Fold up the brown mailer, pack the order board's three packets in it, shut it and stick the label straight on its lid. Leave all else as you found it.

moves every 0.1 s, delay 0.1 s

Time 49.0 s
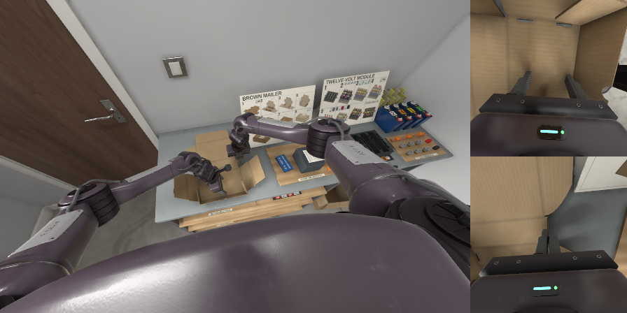C558 R499680360497599514597500522003e558580314 L481690324530595507522500402069e409594273 E488558

R502491481503499501500
R502493479503499501504
R503496477503498501500
R503499475503498502500
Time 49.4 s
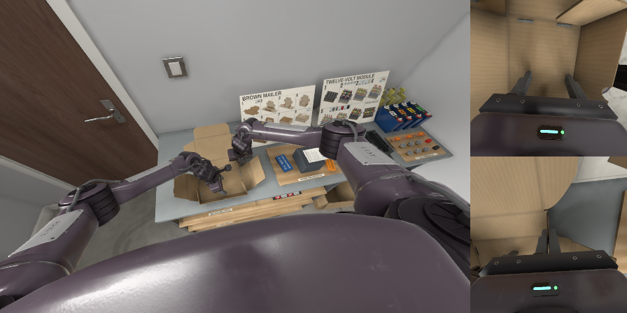C558 R501677354496598522598499522003e567580313 L481690324530595507522500402068e409594273 E488558

R503503475503498502500
R503506475503498501500
R503510476503499501500
R503512478502498501500e507503495
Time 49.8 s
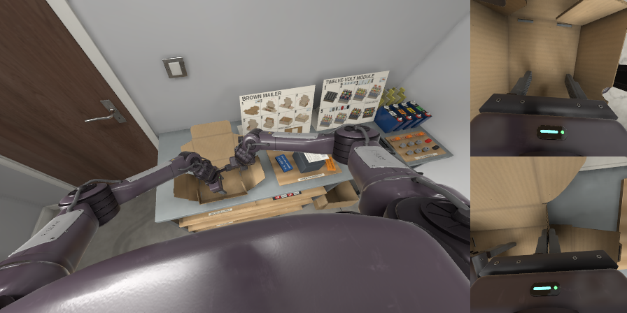C558 R502678347493595530598500522003e575581310 L481690325530595507522500402068e409594274 E488558

R502514481502498500500
R501514485501498500500
R501514489500498500500
R500513494
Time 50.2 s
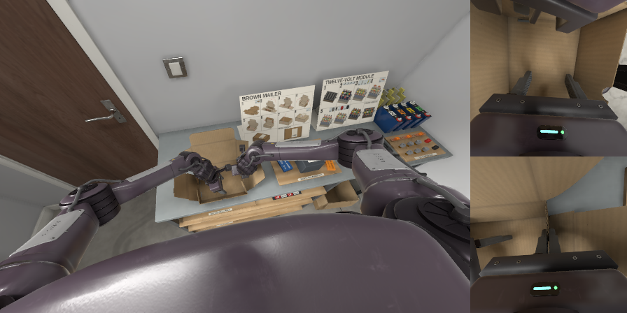C558 R504682341492593536598500522003e578583308 L481690325530595507522500402068e409594274 E488558

R499512496498499500500
R499510499
R498508500
hold
